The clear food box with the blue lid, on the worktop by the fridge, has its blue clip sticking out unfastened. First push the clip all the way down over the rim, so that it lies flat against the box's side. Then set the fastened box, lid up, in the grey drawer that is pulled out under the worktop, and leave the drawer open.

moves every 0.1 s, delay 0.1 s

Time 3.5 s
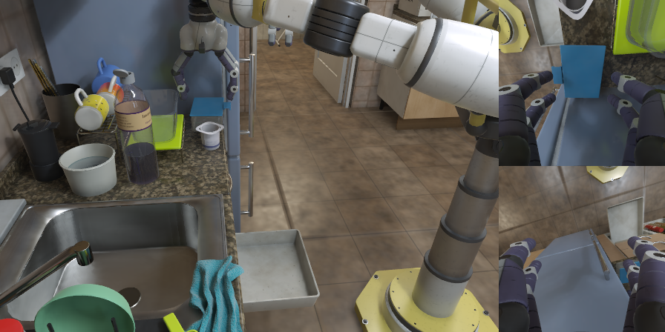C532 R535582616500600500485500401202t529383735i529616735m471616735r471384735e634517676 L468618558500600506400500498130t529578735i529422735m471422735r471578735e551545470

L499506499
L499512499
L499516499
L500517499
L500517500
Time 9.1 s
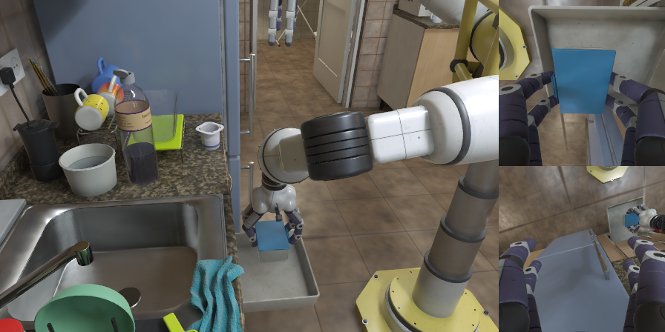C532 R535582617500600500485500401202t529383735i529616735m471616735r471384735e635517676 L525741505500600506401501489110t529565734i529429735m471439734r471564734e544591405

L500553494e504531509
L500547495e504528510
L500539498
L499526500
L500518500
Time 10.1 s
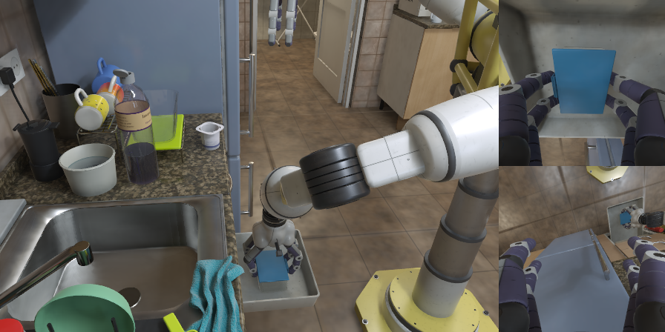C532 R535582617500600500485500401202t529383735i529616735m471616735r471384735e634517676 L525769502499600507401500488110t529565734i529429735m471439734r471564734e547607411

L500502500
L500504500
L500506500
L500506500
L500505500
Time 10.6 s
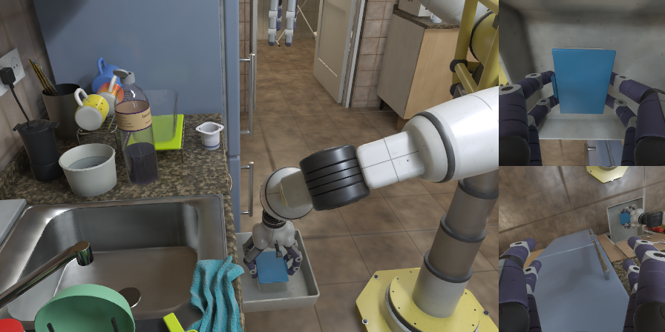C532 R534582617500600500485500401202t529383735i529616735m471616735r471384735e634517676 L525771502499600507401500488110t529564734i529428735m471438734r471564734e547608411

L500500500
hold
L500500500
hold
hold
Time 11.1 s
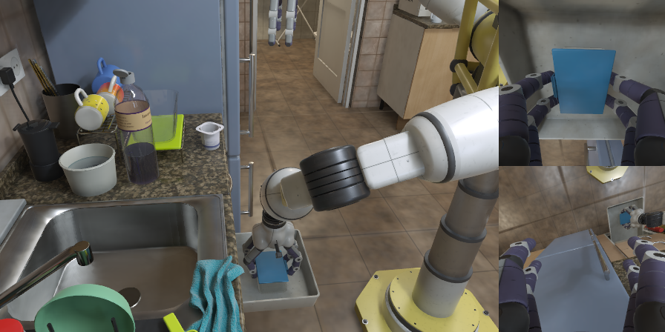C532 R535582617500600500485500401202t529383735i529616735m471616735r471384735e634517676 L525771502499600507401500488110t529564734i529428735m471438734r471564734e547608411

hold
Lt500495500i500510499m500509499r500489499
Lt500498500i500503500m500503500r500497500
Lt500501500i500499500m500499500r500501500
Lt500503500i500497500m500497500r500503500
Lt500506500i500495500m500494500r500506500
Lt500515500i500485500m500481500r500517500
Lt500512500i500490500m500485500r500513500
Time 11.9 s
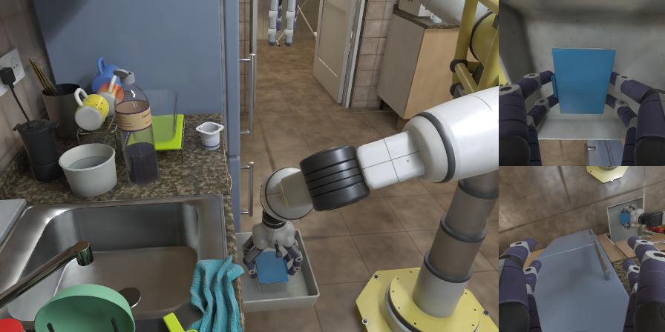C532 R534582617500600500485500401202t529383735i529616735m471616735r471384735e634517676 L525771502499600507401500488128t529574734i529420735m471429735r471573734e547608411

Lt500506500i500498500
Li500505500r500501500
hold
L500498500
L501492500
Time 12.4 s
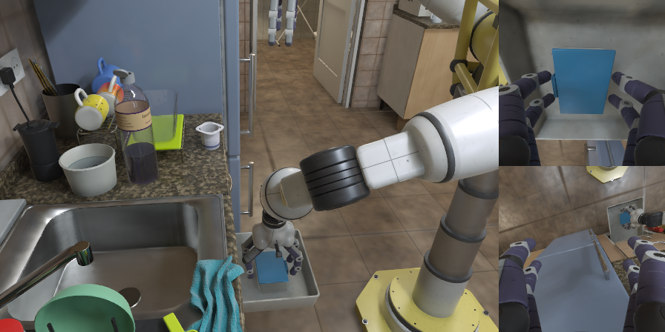C532 R534582617500600500485500401202t529383735i529616735m471616735r471384735e634517676 L525771502499600507401500488134t529579734i529419735m471420734r471580734e547608411

L500483500
L500473500
L500465500
L503456500500500499500e496471487
L505449501e496466486
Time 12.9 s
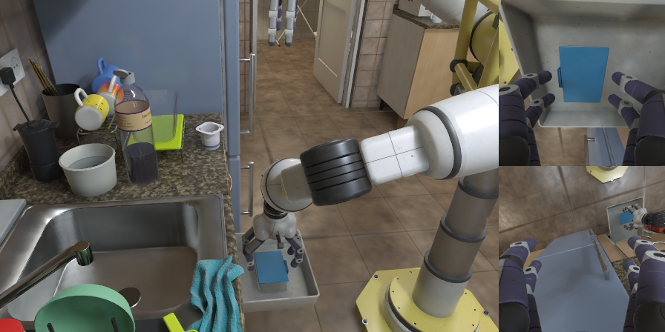C532 R534582617500600500485500401202t529383735i529616735m471616735r471384735e635517676 L526756502498600507401499488134t529579734i529420735m471420734r471580734e546599405

L509447501e497465485
L513453501e498471489
L513460501
L511467501
L509477500
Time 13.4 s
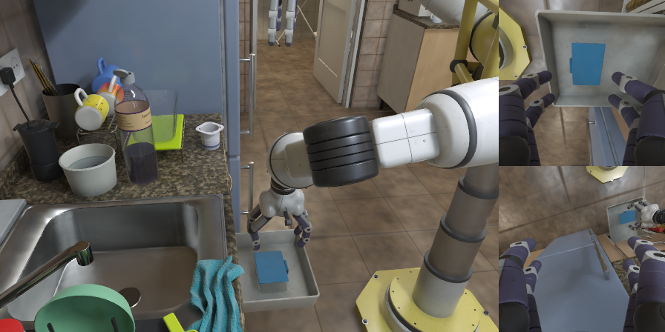C532 R535582617500600500485500401202t529383735i529616735m471616735r471384735e634517676 L531732503498600508401498488134t529580734i529420735m471420734r471580734e545584398

L505485501
L502494500
hold
hold
hold
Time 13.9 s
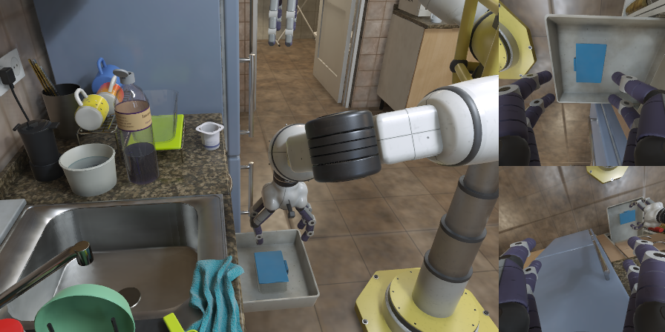C532 R535582617500600500485500401202t529383735i529616735m471616735r471384735e634517676 L532728503499600507401500488134t529580734i529420735m471420734r471580734e545582397

hold
hold
hold
hold
hold
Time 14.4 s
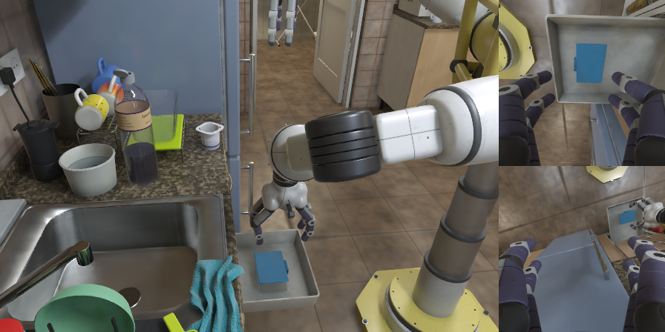C532 R534582617500600500485500401202t529383735i529616735m471616735r471384735e634517676 L532728503499600507401500488134t529580734i529420735m471420734r471580734e545582398

hold
hold
hold
hold
hold
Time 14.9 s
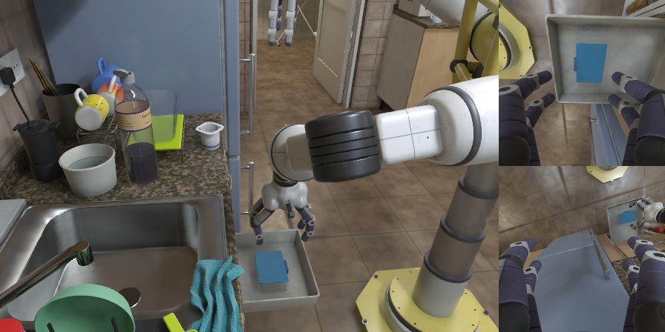C532 R535582617500600500485500401202t529383735i529616735m471616735r471384735e634517676 L532728503499600507401500488134t529580734i529420735m471420734r471580734e545582398

done
